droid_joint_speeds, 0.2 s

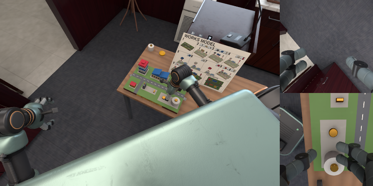R joints -11 23 110 25 -94 56, 372 -323 121, 5 4 -100, 67 -74 0, 31, tips 0 -25 145, 12 24 146, -12 24 146. L joints -6 16 139 14 -105 3, 426 266 305, 46 0 -89, -88 16 -45, 66, tips 0 42 145, 12 -41 147, -12 -41 147. Torso joints 888. Base. Camera 111 -25 830, 43 -18 -89, -38 -92 0

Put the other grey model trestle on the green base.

[-0.91, 0.94, 0.33, 0.65, 0.73, 0.45, 0.77, 0.000, 0.002, 0.004, 0.000, -0.001, 0.004, 0.000, 0.005, 0.004, 0.00, 0.00, 0.00, 0.00, 0.00, 0.00, 0.47, 0.000, 0.000, 0.000, 0.000, 0.000, 0.000, 0.000, 0.000, 0.000, 0.000, 0.000, 0.000, 0.00]
